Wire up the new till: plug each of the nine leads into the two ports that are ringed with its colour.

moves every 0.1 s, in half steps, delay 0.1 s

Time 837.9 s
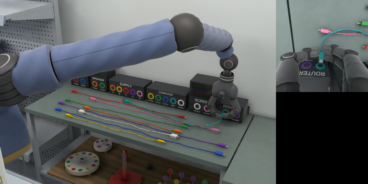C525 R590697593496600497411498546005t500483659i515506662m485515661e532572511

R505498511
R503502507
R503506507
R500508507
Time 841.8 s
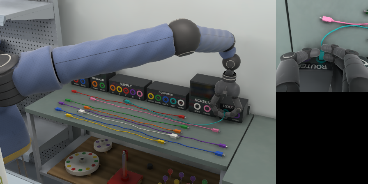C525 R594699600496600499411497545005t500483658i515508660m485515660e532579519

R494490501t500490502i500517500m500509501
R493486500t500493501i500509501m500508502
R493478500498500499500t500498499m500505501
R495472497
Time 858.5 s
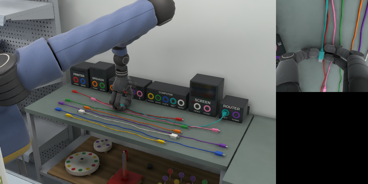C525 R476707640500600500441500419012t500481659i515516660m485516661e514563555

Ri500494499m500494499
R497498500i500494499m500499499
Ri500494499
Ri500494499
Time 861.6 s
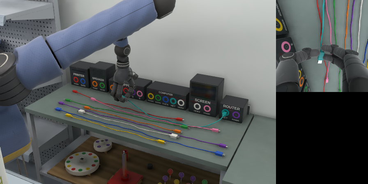C525 R479695639500600500433500426004t500483658i515507661m485513661e514556550

R544474482496538499500
R541482483496538499500t500519488i500483489m500482490e513502475
R541488480496538499500t500517490i500484490m500484491e512504476
R541490480496538499500t500519488i500483489m500482490e514506473
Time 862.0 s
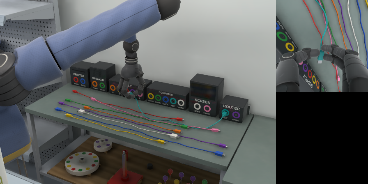C525 R489690635499600497415498447004t500483658i515507661m485513661e517555543

R542494478497538500500t500517490i500484490m500484491
R544496479497538500500t500519488i500483489m500482490
R543498476496538499500
R541496480496538499500
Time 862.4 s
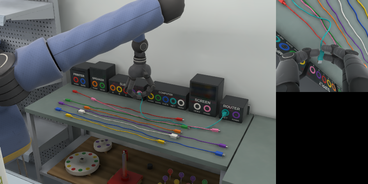C525 R499689630498600495404497473004t500483658i515507661m485513661e521557537

R542496478497538500500
R544498479499538502500t500518489m500483490e515516471
R546502479499538502500t500520487i500482488m500481489e513516475
R550504481497538500500t500518489i500483489m500483490
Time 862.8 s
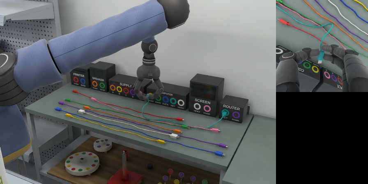C525 R508689626495600494400495501004t500483658i515507661m485513661e524560531

R554514482496538502500t500520487i500482488m500481489
R560520484498538503500t500523486i500480487m500479488
R564530486499534502500t500520488i500482489m500482490
R560532488499530502500t500517490i500484490m500484491
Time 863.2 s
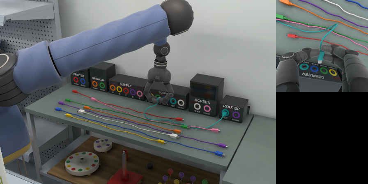C525 R520692622491599493405494529004t500483658i515506661m485513661e527565526

R536520494498518499500
hold
Rt500519489m500483490
Rt500518490m500484491
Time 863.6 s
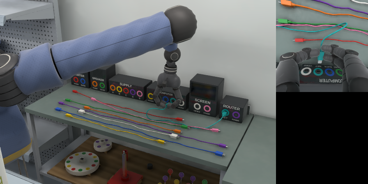C525 R529697620490599494410494542004t500483658i515506661m485513661e528569524

hold
hold
R505496511
R511494522498500499500e491498530
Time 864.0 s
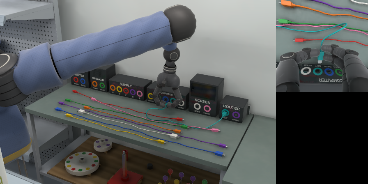C525 R529697620491599494410494542004t500483658i515506661m485513661e528569524

R513494526
R512494525498500496500
R508496520
R507496515
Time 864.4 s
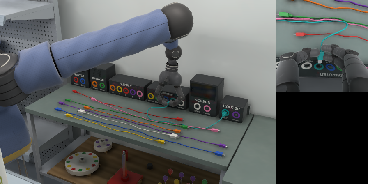C525 R532696625491599493410495542004t500483658i515506661m485513661e526568530

R505500511
R503504509
R500508507
R499508504
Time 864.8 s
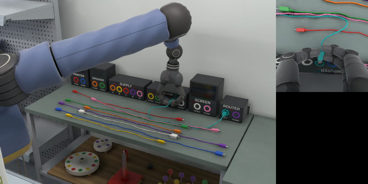C525 R533697628492599492409496542004t500483658i515506661m485513661e525569534

R499506504
R502502504
R503500502
hold
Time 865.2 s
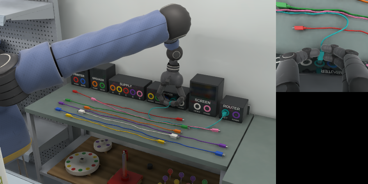C525 R534699629492599492409496542004t500483658i515506661m485513661e525570535

R496496502t500519489m500483490
R491494506t500521487i500482488m500481489
R495494507t500519489i500483490m500483490
R501496506t500521487i500482488m500481489
